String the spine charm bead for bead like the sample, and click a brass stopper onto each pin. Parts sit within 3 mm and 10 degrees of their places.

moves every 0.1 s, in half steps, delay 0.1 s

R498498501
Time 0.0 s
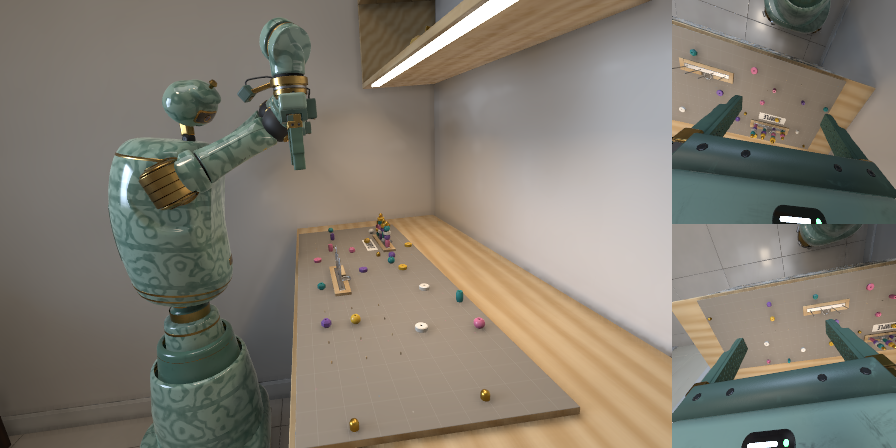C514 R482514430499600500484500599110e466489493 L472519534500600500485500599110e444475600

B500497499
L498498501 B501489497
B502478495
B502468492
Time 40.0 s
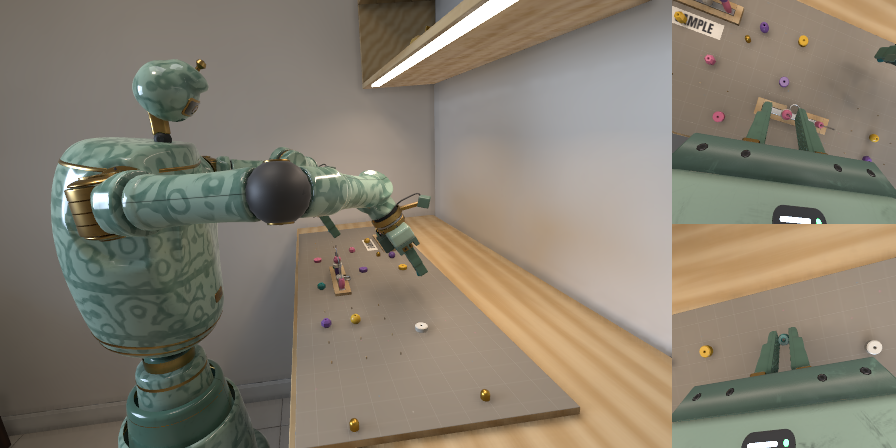C514 R542578443548588505510500401015e479517378 L499562481547588509520500402033e473526546

R430480537 L586496562500490500500e483540526
R430478537 L586506560500490500500e486542515
R430480537 L587516556500490498500
R430480537 L587526554502490498500
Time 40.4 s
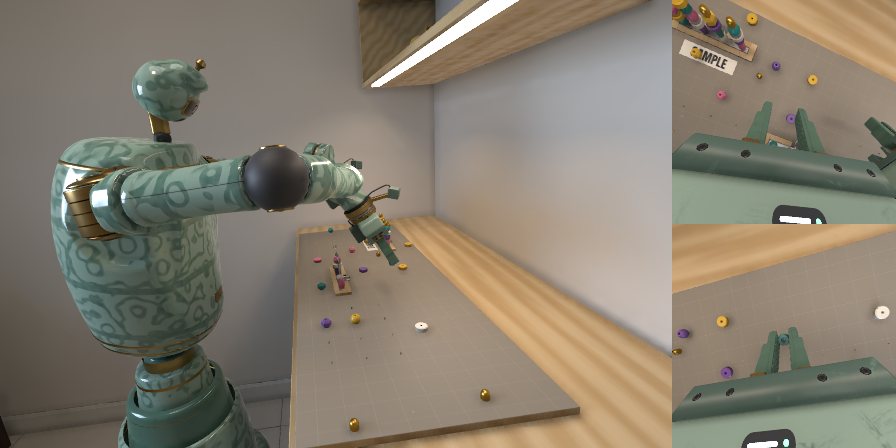C514 R527573450548588505510500401015e479512379 L517562493546588512527499404033e469534552

R430482537 L583538551502490498500
R429482539 L574554544500490498500
R429484539 L561572535500490496500
R430486537 L542572523500492496500
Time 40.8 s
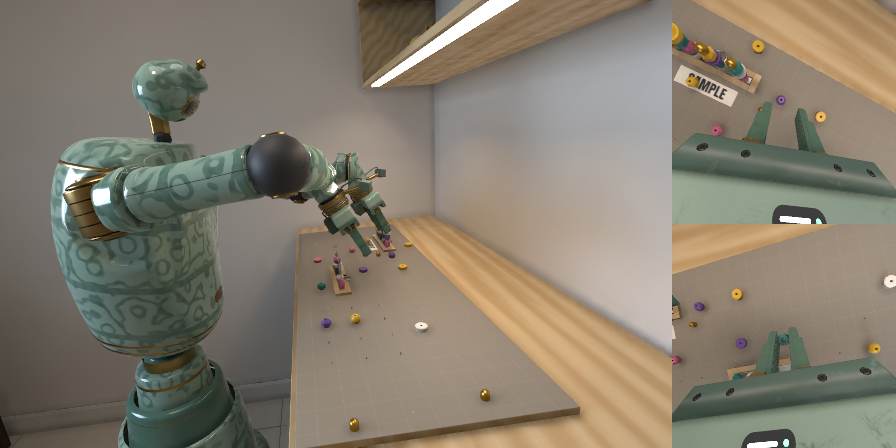C514 R512569458547588505510500401015e480508383 L534571503544588516534500406033e468542551

R430488537 L521556510500494498500
R438492532 L506532503
R457500522 L500512498
R477504512
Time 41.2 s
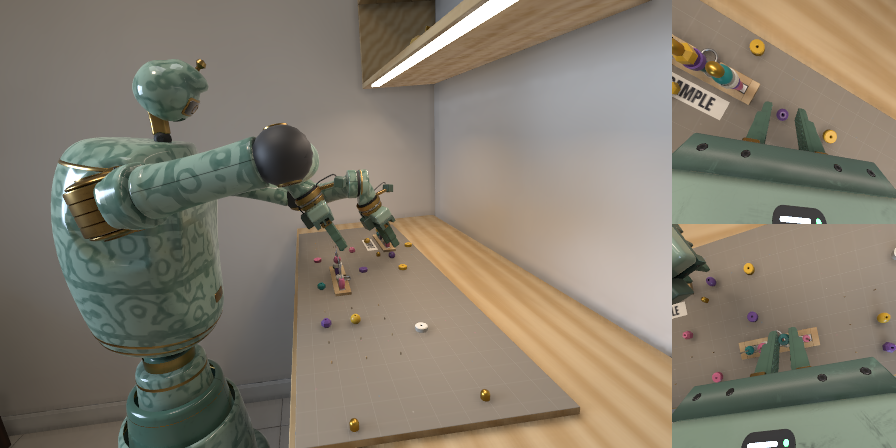C514 R499568465547588505510500401015e480505391 L538582506544588518538500407033e466548549

L500500498
R498500500502498500500
hold
hold
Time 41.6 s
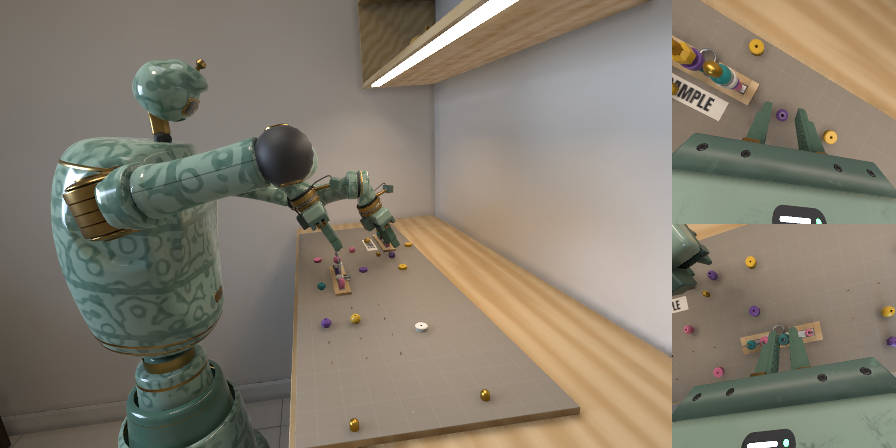C514 R497568466547588506511501401015e480505392 L538582506545588518538500407033e466548549

hold
R500504500498500500500 L498504500
R500510500 L498510498
R498516500 L498514498
R498520500 L498514498
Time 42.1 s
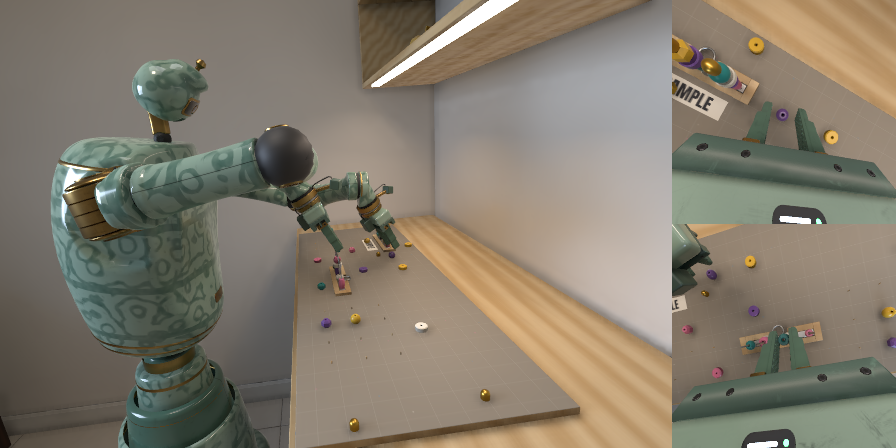C514 R497569466547588505511500401015e481506392 L538583505545588518538500407033e466549549

R498532500e503514508 L498512500
R500544500 L498512500
R500550500 L500514500
R500546500 L500514498
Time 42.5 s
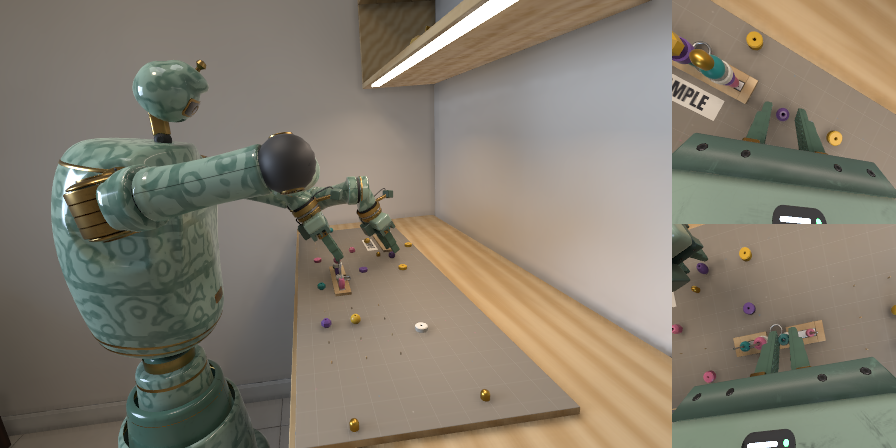C514 R497576466547588505511500401015e481509393 L538586505545588518538500407033e466550549

R498534500 L498518498
R498522500 L498520500500500498500
L498514500
R500502500
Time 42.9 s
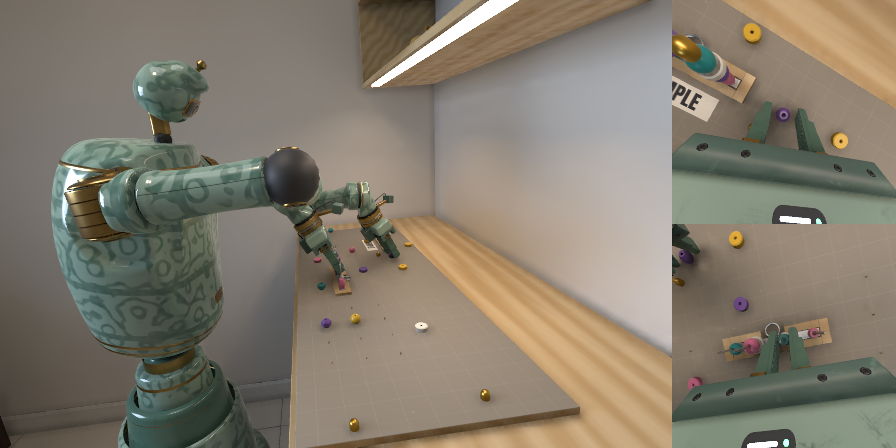C514 R497584466547588506511500401015e482514394 L538590505545588518538499407033e465552548

hold
R498500500500500500510 L498498500500500500481
R498498500500500500507
hold
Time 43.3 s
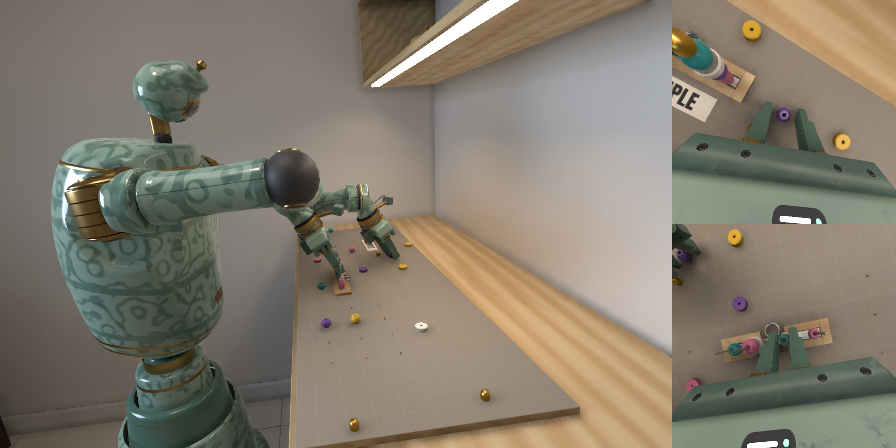C514 R497584466547588506511500401023e482514394 L538591505545587518538499407025e465552548

hold
R496496500 L500498500
R484480498 L500486500500500500494
R471460493 L496472498
